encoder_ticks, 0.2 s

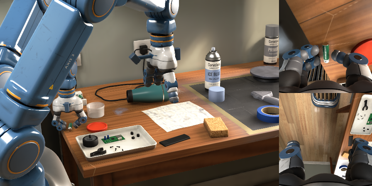R joints -28 33 5 90 -21 70 -48, 447 20 295, 0 0 -100, 0 100 0, 115, tips 0 -72 116, 15 70 117, -15 70 117. L joints 37 33 -21 112 -2 21 113, 277 505 17, -1 0 -100, 96 -28 -1, 24, tips 0 24 108, 15 -23 110, -15 -23 110. Torso joints 133. Camera 5 -1050 712, 31 88 -35, 94 -34 -3
1735,2420,2108,3072,1809,2843,1499,115,0,-72,116,15,70,117,-15,70,117,2465,2419,1807,3319,2020,2291,3333,24,0,24,108,15,-23,110,-15,-23,110,133

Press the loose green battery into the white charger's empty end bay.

1734,2421,2108,3071,1808,2844,1499,115,0,-72,116,15,70,117,-15,70,117,2471,2431,1811,3314,2024,2284,3330,25,0,24,108,15,-23,109,-15,-23,109,133
